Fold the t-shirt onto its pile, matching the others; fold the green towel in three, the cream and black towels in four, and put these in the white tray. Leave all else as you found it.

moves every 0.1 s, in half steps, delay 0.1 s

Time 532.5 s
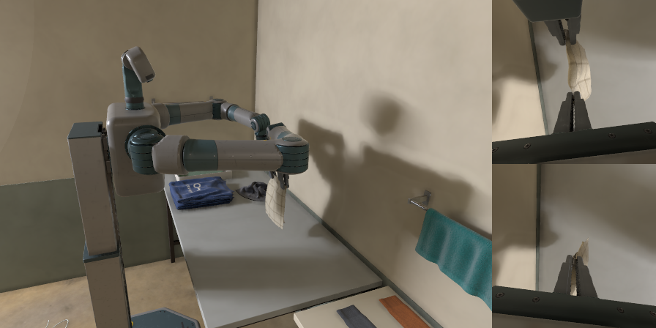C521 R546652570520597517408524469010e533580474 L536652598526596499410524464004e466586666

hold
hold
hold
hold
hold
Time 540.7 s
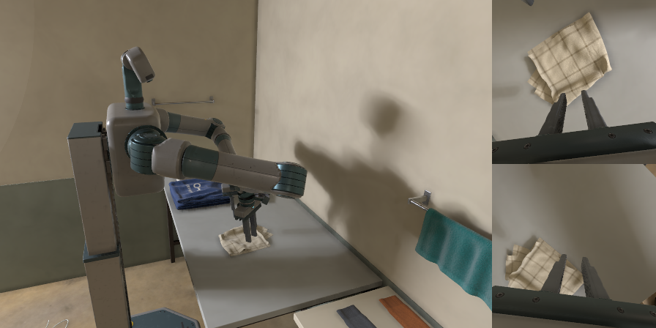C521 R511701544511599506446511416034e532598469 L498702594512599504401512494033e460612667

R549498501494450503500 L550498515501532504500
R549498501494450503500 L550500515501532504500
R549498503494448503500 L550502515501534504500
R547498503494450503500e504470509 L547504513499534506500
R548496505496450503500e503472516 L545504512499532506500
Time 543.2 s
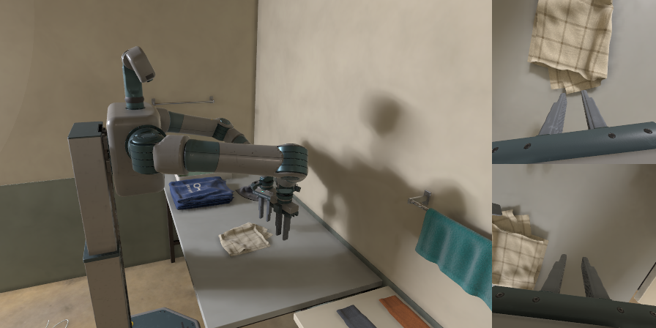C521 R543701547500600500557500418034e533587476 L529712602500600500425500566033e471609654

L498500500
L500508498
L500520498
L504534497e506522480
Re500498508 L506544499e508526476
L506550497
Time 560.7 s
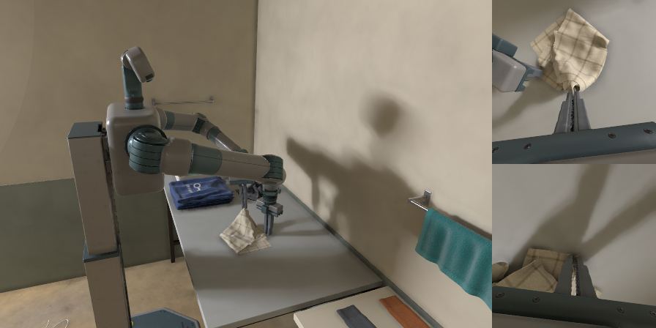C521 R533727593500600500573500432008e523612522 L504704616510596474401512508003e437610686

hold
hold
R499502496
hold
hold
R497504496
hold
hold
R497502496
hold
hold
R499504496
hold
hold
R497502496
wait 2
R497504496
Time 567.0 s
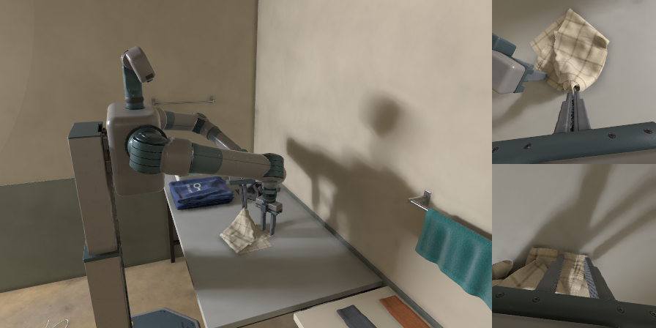C521 R532725593500600500573500432044e523610522 L504704616510596474401512508003e437610686

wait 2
R498502498
R498506498
hold
R499504496
hold
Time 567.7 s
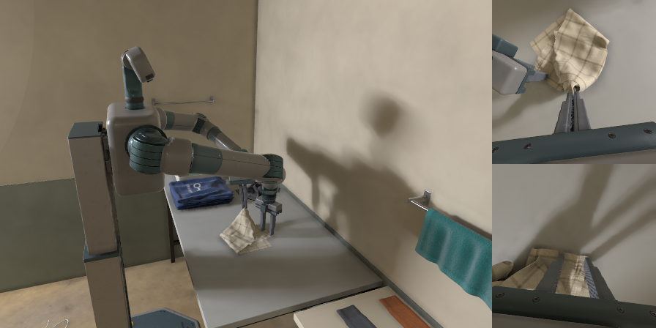C521 R532726593500600500573500432044e522611523 L504704616510596474401512508003e437610686

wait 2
R498498498
hold
R498500498
R498502498
R498504498
R500504498
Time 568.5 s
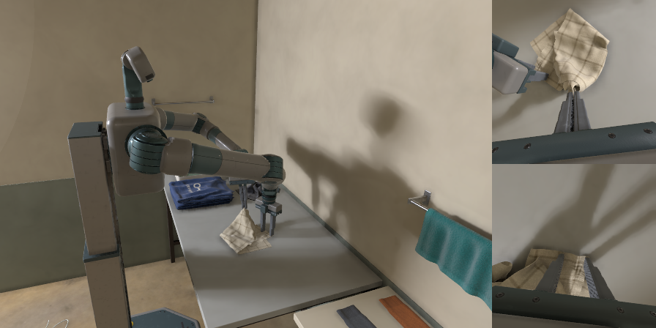C521 R532726593500600500573500432044e522612523 L504704616510596474401512508003e437610686

R499504496
R497506496
hold
R497504496500500500490
R499504496500500500490
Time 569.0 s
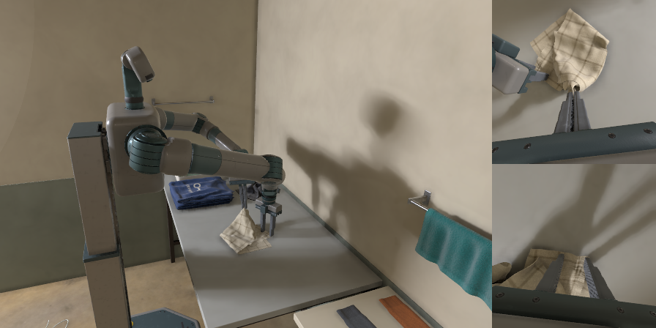C521 R532727593500600500573500432044e522612523 L504704616510596474401512508003e437610686

hold
R499504496500500500504
R497502496500500500497
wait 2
R499504496
R499504496500500500490
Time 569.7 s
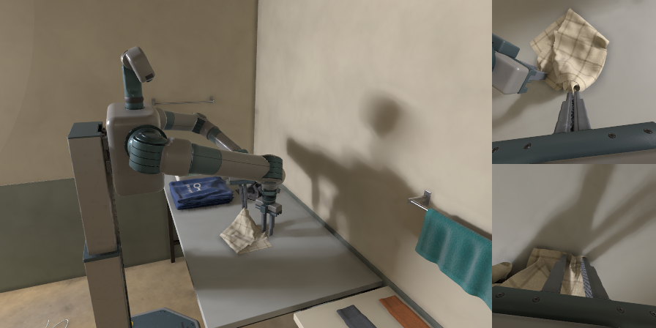C521 R532727594500600500573500432032e522612523 L504704616510596474401512508003e437610686

R499502496500500500490
R497502496500500500497
R497504496
R497504496500500500492
hold
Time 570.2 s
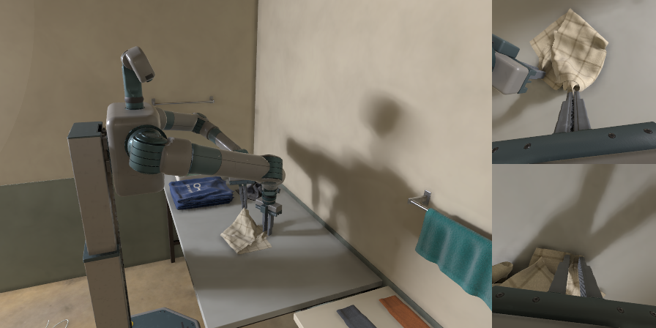C521 R532727593500600500573500432012e522612523 L504704616510596474401512508003e437610686

R497502496500500500496
hold
R497504496500500500495
hold
hold
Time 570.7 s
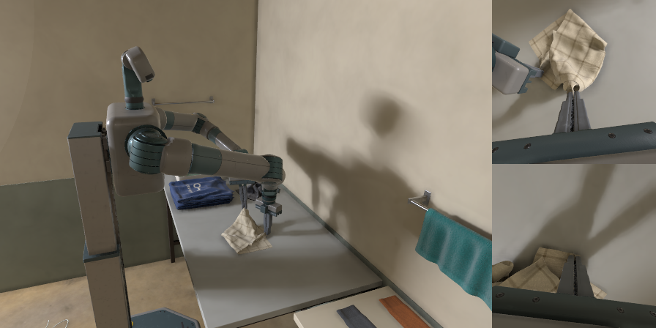C521 R532727594500600500573500432003e522612523 L504704616510596474401512508003e437610686

R499502496
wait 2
R502488491500506498500 L500484498502496500500
R505474485500512498500 L498472500504494499500
R511458482500516500500 L498462502506492499500
R512450479500518500500 L498458502506490501500
R512446477500520500500 L498456502506490501500
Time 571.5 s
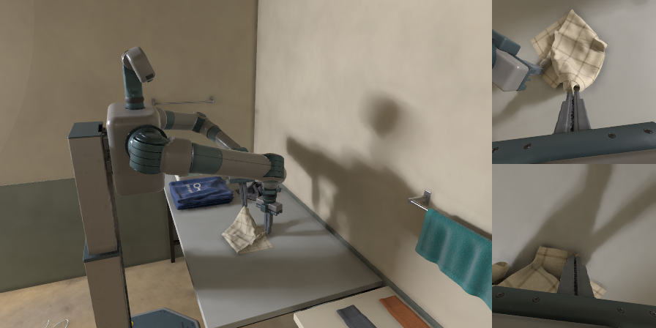C521 R533724592500600500570500428003e524610521 L504701616511596476401513505003e436608686

R512446477500522500500 L501454504506490501500
R512446475500524500500 L501454504508490500500
R512446475500526500500 L501454504508488500500
R509444472500528500500 L501454504508488500500
R508444470500530500500 L501454504506490501500
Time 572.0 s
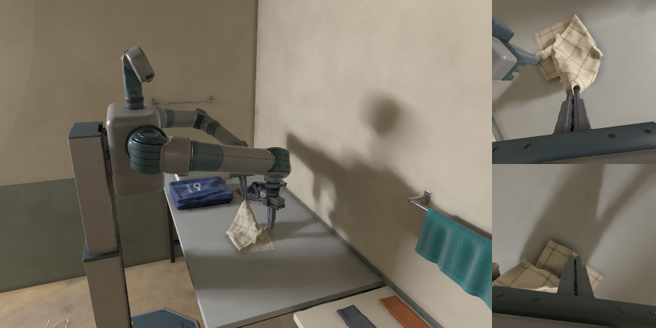C521 R536713588501600500557500418003e528600514 L504691618512598482401512498003e437602687

R508444468502532500500 L501456506506490501500
R508444466502536498500 L501454506506492501500
R507444464502540498500 L501456506506492501500
R507442460502542498500 L503454506506492501500
R506442458504544497500e512452457 L503454507506490501500e510470498
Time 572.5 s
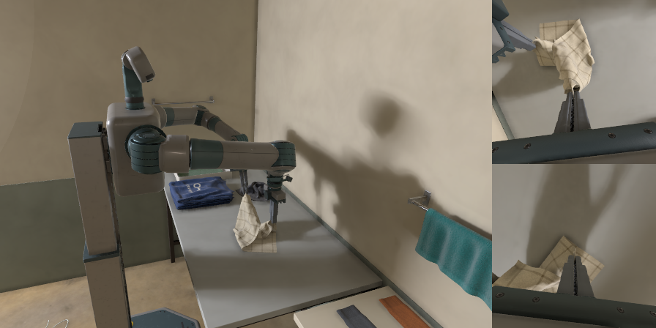C521 R538702581502600501535500406003e531591506 L505683619513598487401512492003e438598688

R506440456504544497500 L505454507506490501500e508468500
R506440456504546497500 L505454507506490499500
R505440454504548497500 L505454507506490501500
R505438454504550497500 L505452507506490501500
R505436452504552497500 L505452507506488501500
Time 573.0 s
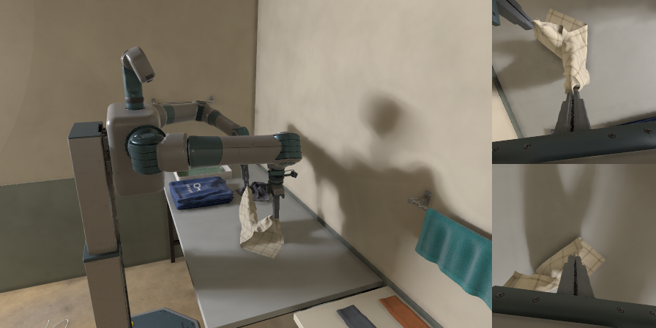C521 R539691574504600502507502400003e533583498 L506675621514599491402512487003e439593688

R507434450504552499500 L506450509508488500500
R507432450504552499500 L505448507506488501500
R505430450504552499500 L505446507506490501500
R505428450504552497500e495448450 L505444507506490499500
R503428451506552497500 L505446507506492499500
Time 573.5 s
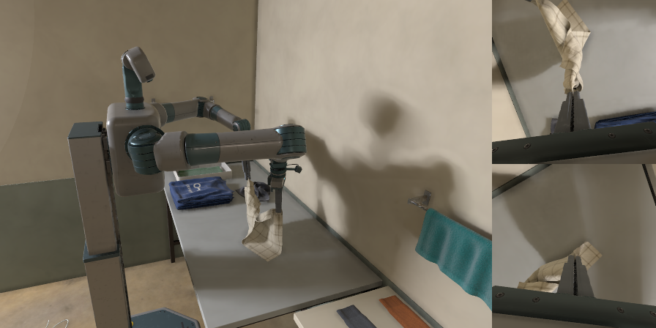C521 R541678565507600503472505404003e533573486 L507665623513599496403512480003e441587687

R503428451506550497500 L503446507504492499500
R501428451506548499500 L503448507504492501500
R501428453506548499500 L505448507504492501500e511466492
R502430455506546499500 L503448506504492501500
R502434457506544499500 L503450506504492499500
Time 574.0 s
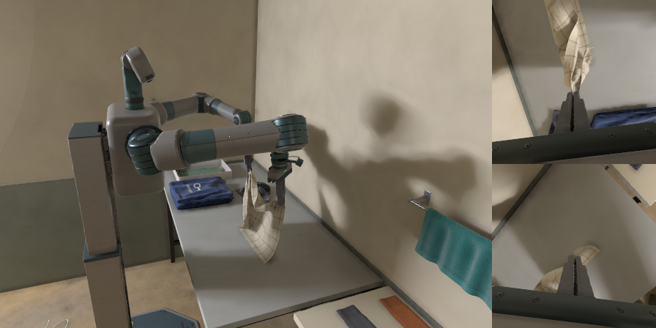C521 R542664555510599504441509420003e531563474 L508655625513599500404513474003e441581686

R502434459506542499500 L503452506504492499500
R503436463506540499500 L503452506504492499500
R503436465504538497500 L503454506504494501500
R504440469504536497500e484466468 L503454504504494501500
R505442471504530499500e483466473 L503456504502494500500
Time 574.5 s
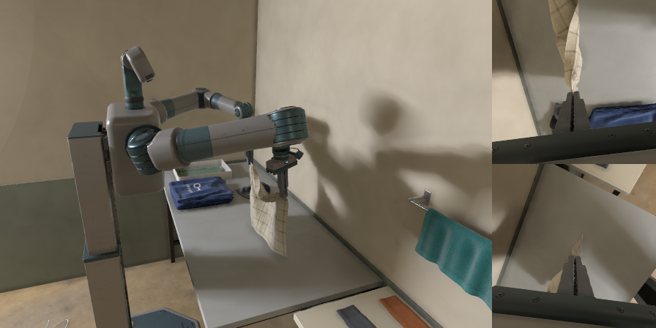C521 R543651547512599505420513441003e528556464 L509645626513599504406514470003e442575686

R505444473504526499500 L501456504502494500500
R503444475502520500500 L501458504
R504444477502518500500 L501458504500496500500
R502446479500514502500 L500460502
R504448479500514502500 L500462502500496500500
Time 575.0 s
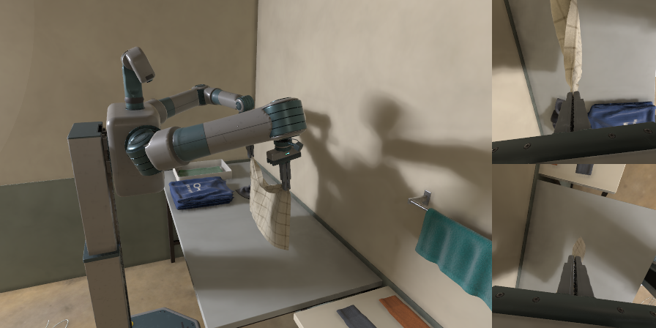C521 R544640542514599505411514456003e524549458 L510637627513599505407514467003e442570685

R503450481500512502500 L500462502e498476498
R503452483502512500500 L500462502500496500500
R500466488 L498472502
L498484500
R497492496500502500500
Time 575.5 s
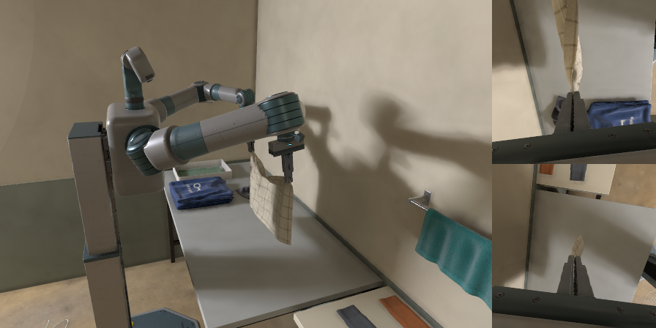C521 R545631539513599505408514464003e522545453 L511630628513599505407514465003e442566684

R498496498
hold
hold
R498498498
hold
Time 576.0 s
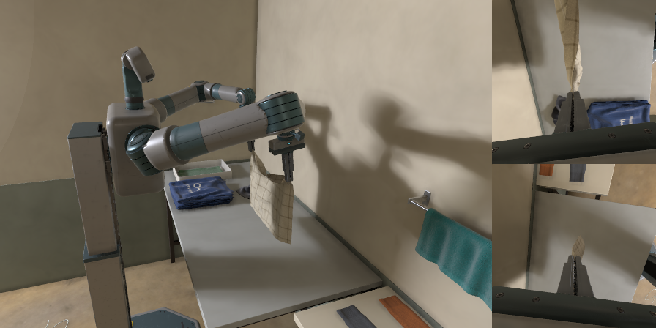C521 R545630538513599505408514464003e521545453 L511629628513599506407514465003e442566684

hold
hold
hold
hold
hold
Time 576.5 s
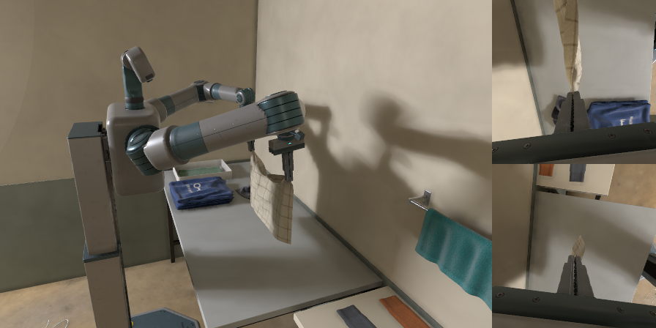C521 R545630538513599505408514464003e522545453 L511629628513599506407514465003e442566684

hold
hold
hold
hold
hold
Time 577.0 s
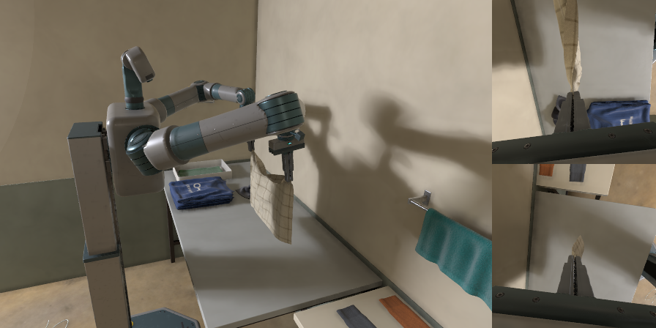C521 R545630538513599505408514464003e522545453 L511629628513599506407514465003e442566684

hold
hold
hold
hold
hold
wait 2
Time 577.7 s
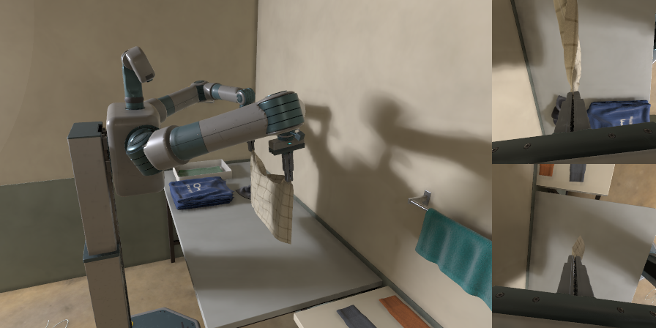C521 R545630538513599505408514464003e522545453 L511629628513599506407514465003e442566684

hold
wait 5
B493500500
B479500500
L491496498500500498500 B464500500
B455500501
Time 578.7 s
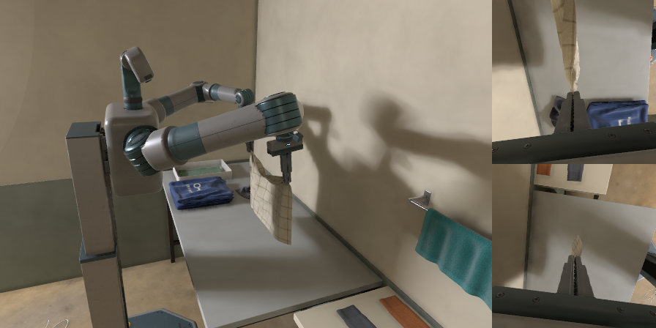C521 R541631537512599504407513464003e518545452 L507631626512599505407513465003e438566683

B456500501
L496496499 B466500500
B483500500
hold
hold
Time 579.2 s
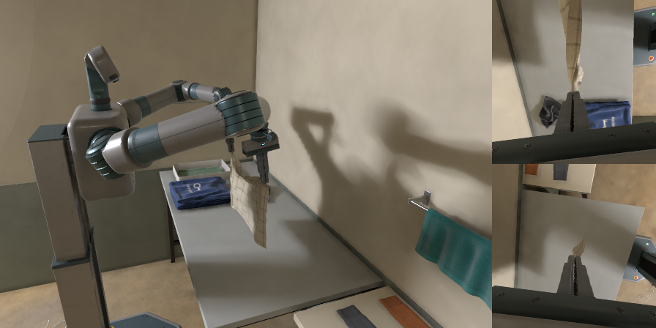C521 R521629530514599505408515464003e500545445 L487628619514599506408515465003e420566676

hold
hold
hold
hold
hold
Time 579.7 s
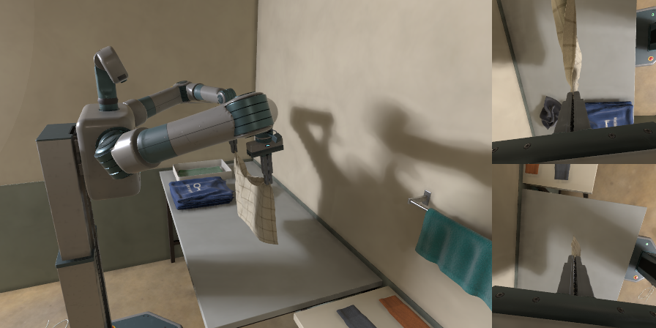C521 R523629530514599505408515464003e500544445 L489629620514599505408515465003e420566677

hold
hold
hold
hold
hold
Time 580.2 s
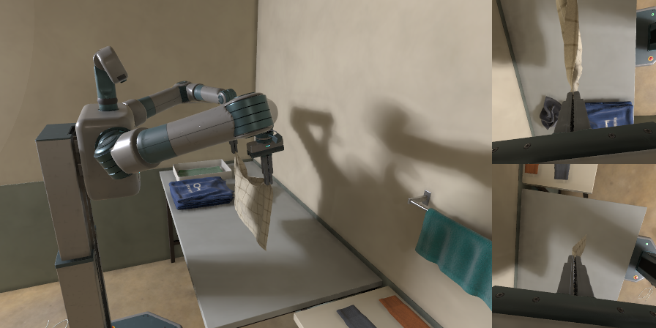C521 R524630531513599504408514464003e501545446 L490630620513599505408514464003e420566677

hold
hold
hold
hold
hold
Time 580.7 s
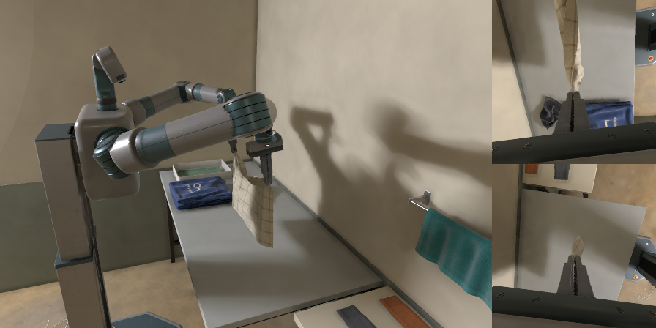C521 R524630531513599505408514464003e501545446 L490629620513599505408514465003e420566677

R497510496 L496510499
R497524496 L496524501
R497536496 L496538503
R499540496 L497542505
R499542496 L496544503
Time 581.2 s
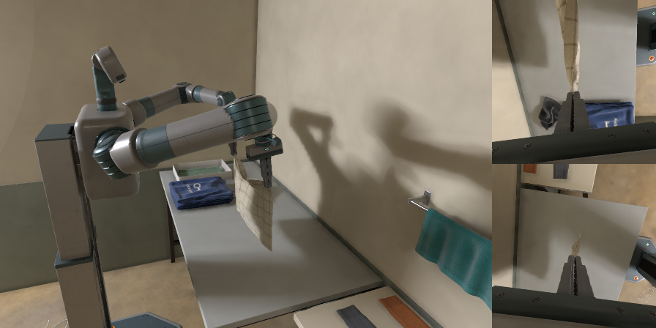C521 R524634530513599504408514464003e501546446 L489633621513599505408514465003e420568677

R499546494 L496546503
R499548494 L494548501
R497550494 L494552501
R497554494e511528506 L496556501
R497556494502502500500e511530504 L496558501
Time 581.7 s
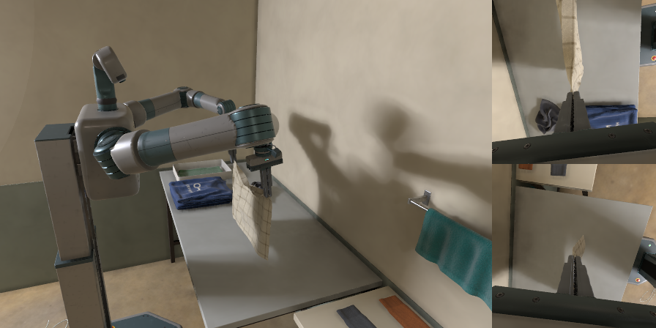C521 R524644530513599505408514464003e503552446 L489643621513599505408514464003e420573678

R495560495e511532504 L494562499500500498500
R493562493502500498500e511534504 L491562498501500496500
R482566491503500493500e510536500 L482566493503500493500
R469566488504500489500e507534495 L471564489504500489500
R459564486506500489500 L458566484504500489500
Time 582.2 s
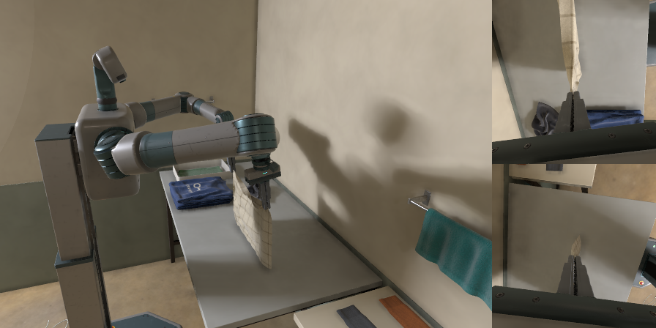C521 R523656528515599505408516465003e505558446 L488656621515599506408516465003e420580679

R448564482504500491500 L448564482
R441560479 L443560478e489534506
R439560477 L439560477
R436560476500500502500e506538501 L436560476
R436560476499500504500 L436560476498500502500
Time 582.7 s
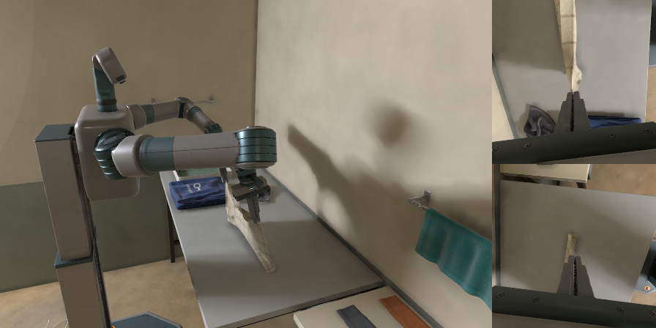C521 R513669524520598508409521465003e506565443 L478669617520598508409521465003e417588681

R434560476 L434560476
R436562476499500504500 L436560476497500505500
R437558478499500504500e504570489 L437560478
R441556477499500504500e500576492 L441558477497500505500
R443556478497500507500 L443554478497500507500
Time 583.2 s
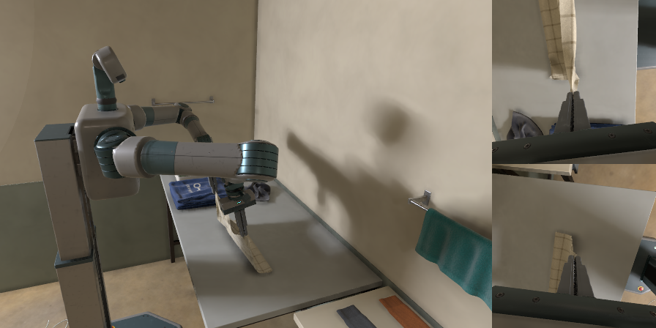C521 R499683520517598507408518465003e507577442 L464683612517598506408518465003e414597681

R445554478498500509500 L445552478498500509500
R447550480496502509500 L447550480498500511500
R450548481496502511500 L450548481496500511500
R452544483496500509500 L452544483496500511500
R456542484498500509500 L456542484496500509500
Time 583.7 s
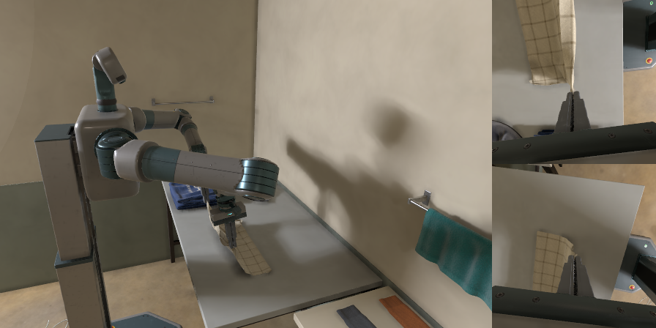C521 R490692516511599504407512465003e507586442 L455692608511599504407512465003e414604680

R459538486498500509500 L459538486498500509500
R463536487498500509500 L463536487498500509500
R465534486496500511500e496536501 L465534486496500509500
R467532488496500511500e493544493 L467532488496500509500
R469530488496500511500 L469532488496500509500
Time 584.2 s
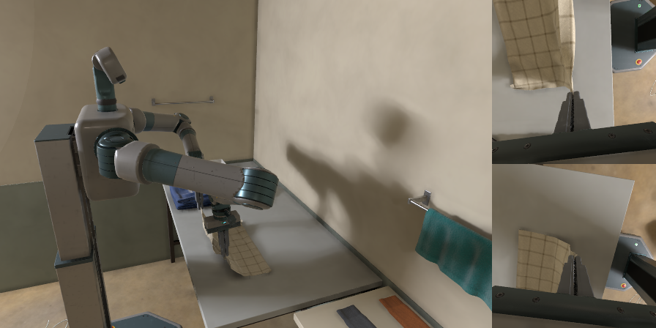C521 R483700513505600502407505464003e507593442 L447700606505600502407505464003e413609680

R471528487498500509500 L471530489496500509500
R480520492 L480520492
L487510496499500504500
hold
hold
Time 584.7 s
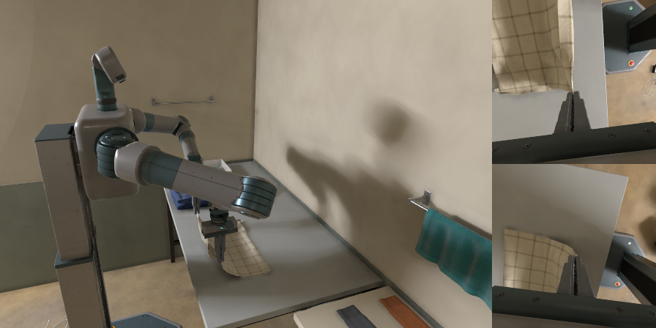C521 R479705511501600501407501464003e506599441 L443705604500600500407500464003e412613679

L498498498
hold
R496500499
R493508497 L500498498
R491520494500500498500 L501500496
R488534490501500494500 L503502493
R488546488502500491500 L502506489
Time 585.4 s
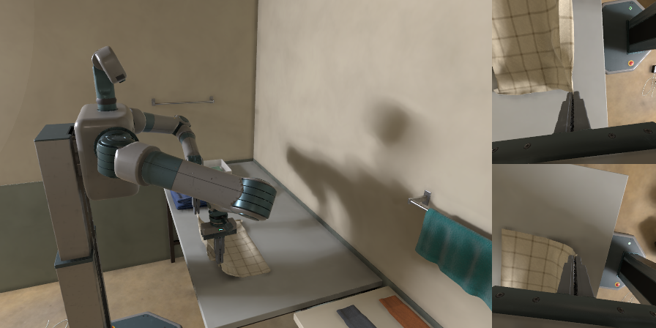C521 R478708511501600500407502464003e506601441 L443705604500600500407500464003e413613679

R485554485502502491500 L504508489
R482560483502502491500 L504508489
R482562483502500491500 L506508491
R485558485502500491500e474566481 L504510491
R487550486503500493500 L505510493
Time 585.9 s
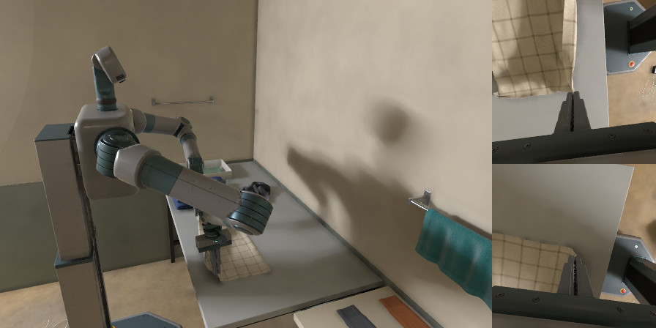C521 R475718508507600502407507464003e503610440 L445707602500600500407500465003e414614677

R490540488 L503508493
R493526493
R495514497502500498500
hold
hold
